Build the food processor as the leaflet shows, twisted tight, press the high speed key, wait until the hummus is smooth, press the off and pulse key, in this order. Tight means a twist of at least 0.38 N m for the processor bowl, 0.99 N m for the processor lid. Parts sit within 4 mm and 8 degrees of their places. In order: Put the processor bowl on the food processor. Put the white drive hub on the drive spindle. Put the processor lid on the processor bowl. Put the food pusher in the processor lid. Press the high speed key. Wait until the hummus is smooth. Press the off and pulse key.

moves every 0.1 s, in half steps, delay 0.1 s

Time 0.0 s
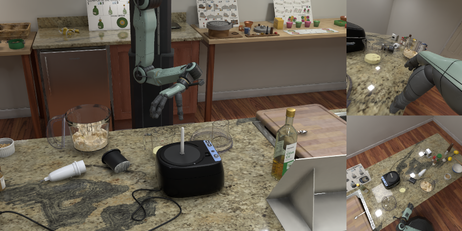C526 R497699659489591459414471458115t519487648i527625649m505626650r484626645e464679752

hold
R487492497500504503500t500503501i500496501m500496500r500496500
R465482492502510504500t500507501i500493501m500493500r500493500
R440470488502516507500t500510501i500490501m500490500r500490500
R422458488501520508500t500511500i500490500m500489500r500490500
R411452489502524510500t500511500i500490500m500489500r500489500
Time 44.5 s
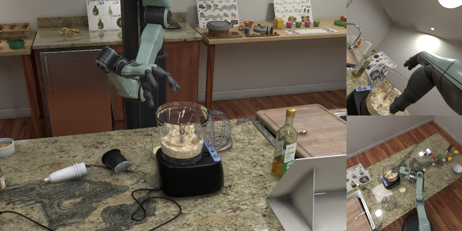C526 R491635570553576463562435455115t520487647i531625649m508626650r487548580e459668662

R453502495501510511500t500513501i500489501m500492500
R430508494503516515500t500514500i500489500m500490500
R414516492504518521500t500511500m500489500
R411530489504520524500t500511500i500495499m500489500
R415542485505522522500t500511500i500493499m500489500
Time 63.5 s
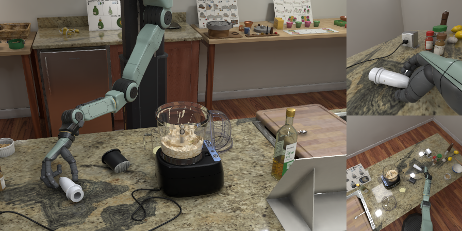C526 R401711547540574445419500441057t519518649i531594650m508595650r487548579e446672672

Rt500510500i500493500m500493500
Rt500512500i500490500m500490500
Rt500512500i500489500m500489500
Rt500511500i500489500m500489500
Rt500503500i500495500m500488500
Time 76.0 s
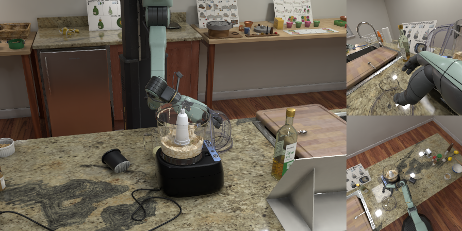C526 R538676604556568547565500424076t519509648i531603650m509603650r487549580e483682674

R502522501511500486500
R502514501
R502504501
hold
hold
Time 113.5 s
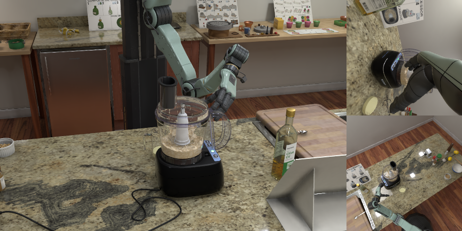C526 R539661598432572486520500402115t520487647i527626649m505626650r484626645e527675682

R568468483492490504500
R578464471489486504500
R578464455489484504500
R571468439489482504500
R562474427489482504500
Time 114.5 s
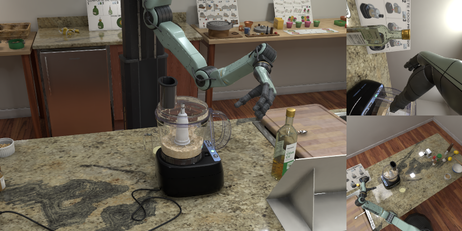C526 R571647567434562458544488411115t520489648i527622650m505624650r484624645e542655671

R508520401496482499500
R494530402497484500500
R474542412499488502500
R458554425500492503500
R442564445502496507500
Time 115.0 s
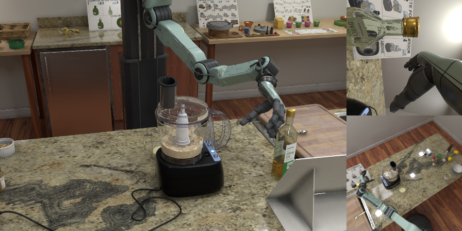C526 R572653541438560449555488418115t520489648i527622650m505624650r484624645e539643660

R433568466501500511500
R428570487503504515500
R430562500502508517500
R445548507501508514500
R462532508501506511500
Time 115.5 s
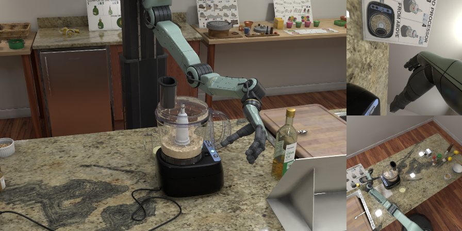C526 R555671533430553452554496416115t520489648i527622650m505624650r484624645e531648657

R481514505
R493506502500500503500
hold
hold
hold
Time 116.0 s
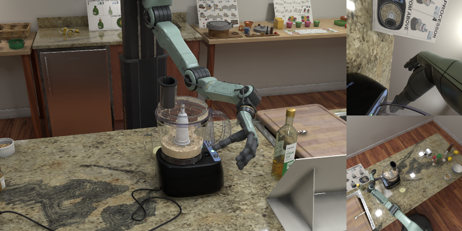C526 R549675535426550454553500415115t520489648i527622650m505624650r484624645e529652658

hold
hold
hold
hold
hold
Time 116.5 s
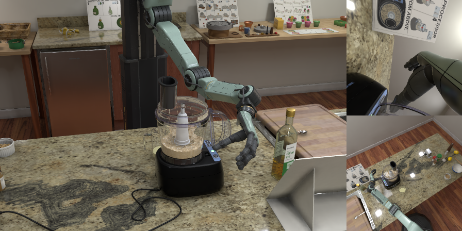C526 R549675535426550454552500415115t520489648i527622650m505624650r484624645e529652658

hold
hold
hold
hold
hold
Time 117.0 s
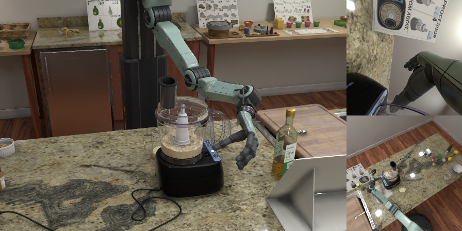C526 R549675535426550454553500415115t520489648i527622650m505624650r484624645e529651658

hold
hold
hold
hold
hold
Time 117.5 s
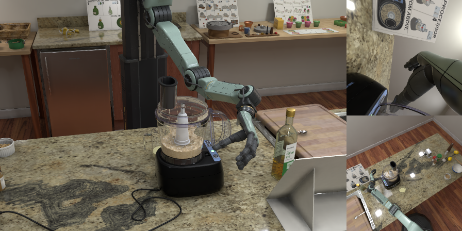C526 R549675535426550454553500415115t520489648i527622650m505624650r484624645e529651658

hold
hold
hold
hold
hold
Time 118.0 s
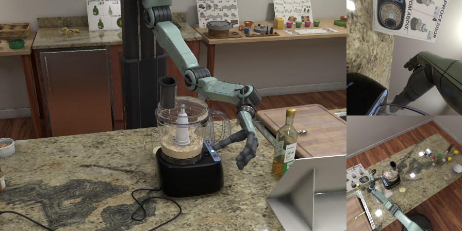C526 R549675535426550454553500415115t520489648i527622650m505624650r484624645e529651658

hold
hold
hold
hold
hold
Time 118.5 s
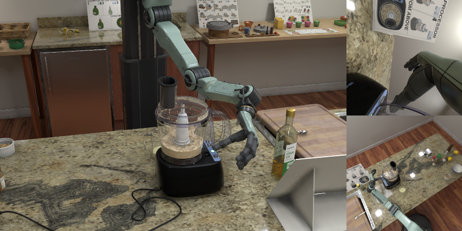C526 R549675535426550454553500415115t520489648i527622650m505624650r484624645e529651658

hold
hold
hold
hold
hold
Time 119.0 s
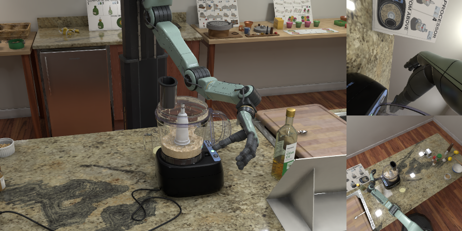C526 R549675535426550454553500415115t520489648i527622650m505624650r484624645e529651658

hold
hold
hold
hold
hold
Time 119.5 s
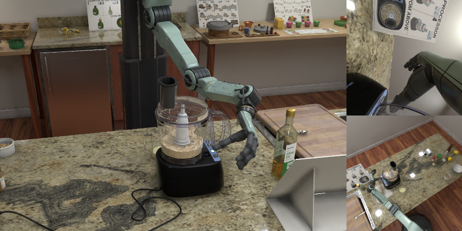C526 R549675535426550454553500415115t520489648i527622650m505624650r484624645e529651658

hold
hold
hold
hold
hold
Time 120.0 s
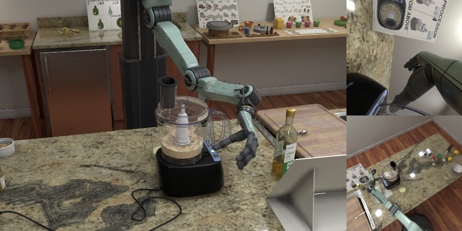C526 R549675535426550454553500415115t520489648i527622650m505624650r484624645e529651658

hold
hold
hold
hold
hold
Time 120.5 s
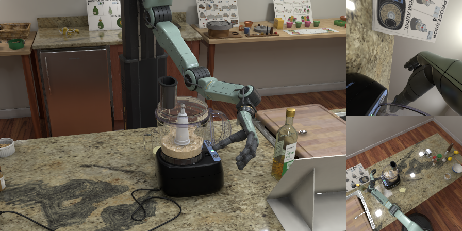C526 R549675535426550454553500415115t520489648i527622650m505624650r484624645e529651658

hold
hold
hold
hold
hold
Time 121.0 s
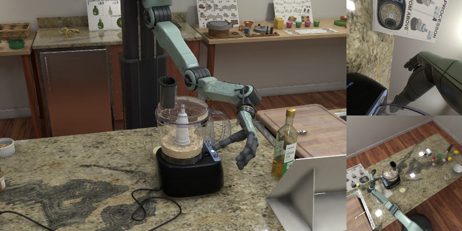C526 R549675535426550454553500415115t520489648i527622650m505624650r484624645e529651658

hold
hold
hold
hold
hold
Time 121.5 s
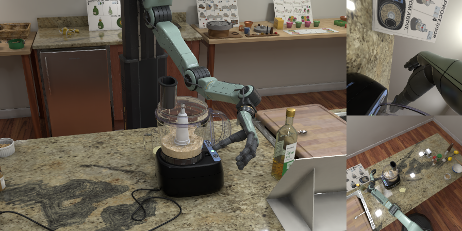C526 R549675535426550454553500415115t520489648i527622650m505624650r484624645e529651658

hold
hold
hold
hold
hold
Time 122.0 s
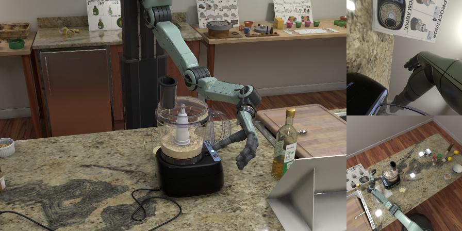C526 R549675535426550454553500415115t520489648i527622650m505624650r484624645e529651658

hold
hold
hold
hold
hold
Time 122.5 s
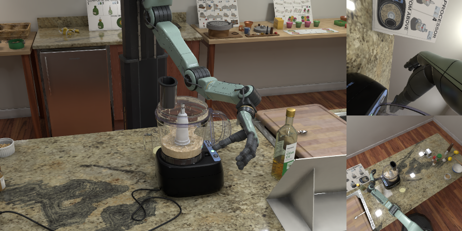C526 R549675535426550454553500415115t520489648i527622650m505624650r484624645e529651658

hold
hold
hold
hold
hold
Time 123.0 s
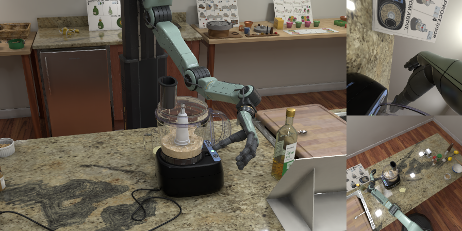C526 R549675535426550454553500415115t520489648i527622650m505624650r484624645e529651658

hold
hold
hold
hold
hold
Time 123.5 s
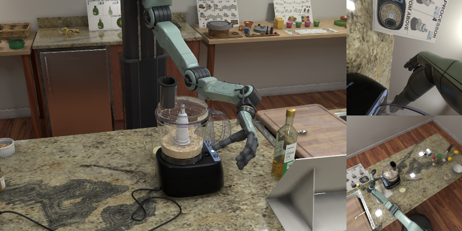C526 R549675535426550454553500415115t520489648i527622650m505624650r484624645e529651658

hold
hold
hold
hold
hold
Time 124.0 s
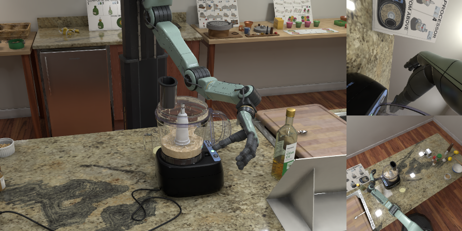C526 R549675535426550454553500415115t520489648i527622650m505624650r484624645e529651658

hold
hold
hold
hold
hold
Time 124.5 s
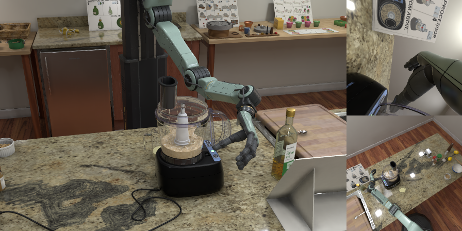C526 R549675535426550454553500415115t520489648i527622650m505624650r484624645e529651658

hold
hold
hold
hold
hold
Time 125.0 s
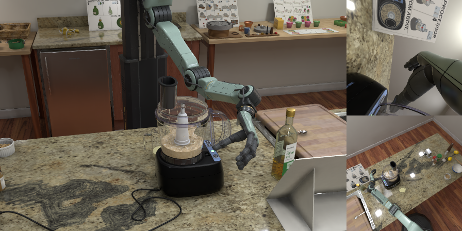C526 R549675535426550454553500415115t520489648i527622650m505624650r484624645e529651658

hold
hold
hold
hold
hold
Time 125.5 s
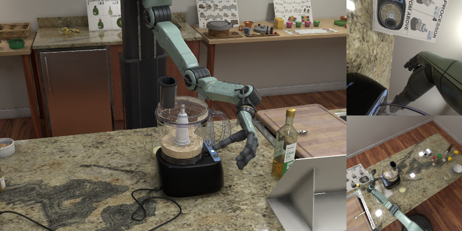C526 R549675535426550454553500415115t520489648i527622650m505624650r484624645e529651658

hold
hold
hold
hold
hold
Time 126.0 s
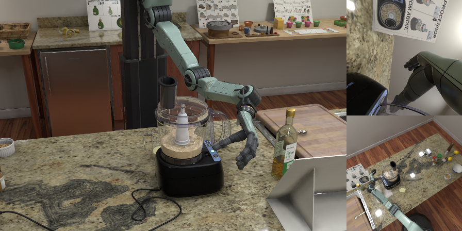C526 R549675535426550454553500415115t520489648i527622650m505624650r484624645e529651658

hold
hold
hold
hold
hold
